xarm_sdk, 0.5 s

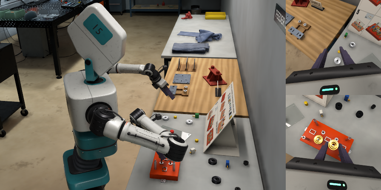R 353 -107 88, 43 -8 -90, -16 -99 0, 44. L 594 379 161, 56 12 -82, 21 -98 0, 54. Base. Camera -121 -1372 1059, 26 87 -43, 95 -31 -3
right.set_servo_cartesian([353.5, -106.7, 88.0, 179.7, -26.2, -9.2])
right.set_gripper_position(293)
left.set_servo_cartesian([594.5, 379.0, 160.5, -179.7, -34.9, 11.9])
left.set_gripper_position(360)
base.move(0.0, 0.0, 0.0)

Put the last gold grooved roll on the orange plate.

right.set_servo_cartesian([349.4, -105.6, 85.5, 179.7, -26.1, -8.6])
right.set_gripper_position(227)
left.set_servo_cartesian([594.4, 379.2, 160.6, -179.7, -35.0, 11.9])
